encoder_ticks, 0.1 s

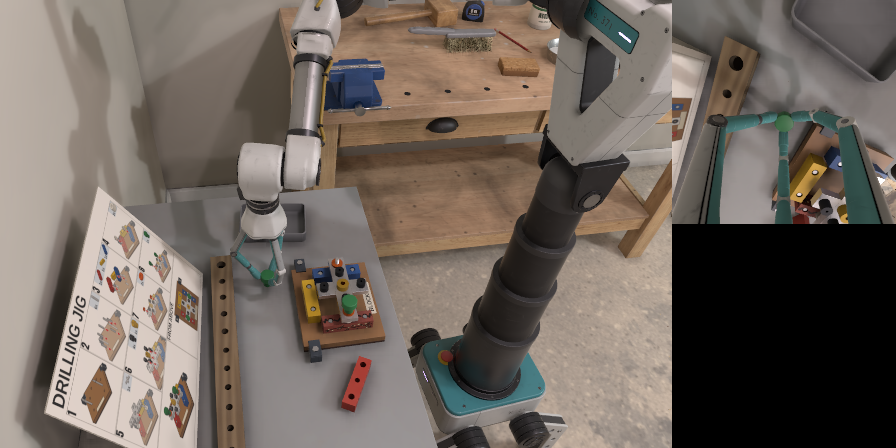R joints 83 25 -121 92 81 -56 -99, 565 -98 30, 0 0 -100, -99 17 0, 23, tips 0 -18 198, 15 10 199, -16 9 199. Torso joints 496. Camera 660 639 944, -21 -67 -72, -97 25 5
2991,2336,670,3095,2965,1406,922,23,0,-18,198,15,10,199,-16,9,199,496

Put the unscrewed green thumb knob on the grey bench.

2990,2336,670,3094,2964,1406,923,26,0,-20,198,16,10,199,-18,9,199,496
